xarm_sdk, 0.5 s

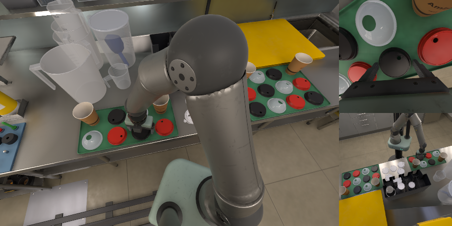R 205 398 23, -2 8 -100, 23 -97 -8, 97. Base. Head 20 60. Camera -5 173 672, 46 17 -87, 35 -94 0
arm.set_servo_cartesian([205.3, 398.0, 22.6, -175.4, 0.0, 13.2])
arm.set_gripper_position(750)
base.move(0.0, 0.0, 0.0)
head.move(20.3, 60.3)

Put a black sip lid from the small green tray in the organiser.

arm.set_servo_cartesian([205.4, 397.9, 22.7, -175.4, -0.1, 13.2])
arm.set_gripper_position(634)
base.move(0.1, 0.0, 0.0)
